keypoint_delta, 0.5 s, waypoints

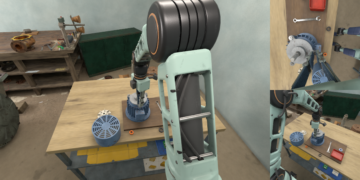R 30 529 510, 2 100 -1, 45 -2 -89, 12. Base. Head -7 40. Camera 710, 0 65 76, 100 0 0

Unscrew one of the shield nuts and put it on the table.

R499501500466501474529501525 B500500500 E500499
